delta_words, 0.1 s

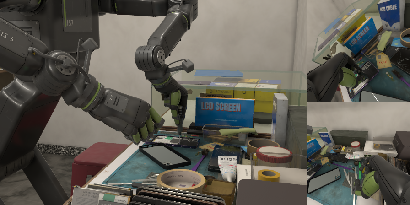R -31 213 699, 20 76 61, 95 0 -30, 16, tips 17 25 107, 17 69 108, 6 44 74, -10 40 66, -21 39 59. L 73 263 984, 8 100 -1, -53 3 -85, 2, tips 17 -34 124, 16 -56 126, 6 -45 62, -10 -44 55, -20 -38 54. Base. Camera 349, 0 21 98, 100 1 0

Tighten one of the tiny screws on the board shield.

R open 1t500499500i500501500m500500499l500500500 L down 2 cw 2 close 2t501482494i504519492m500500500r500500500l501500500 B500500500
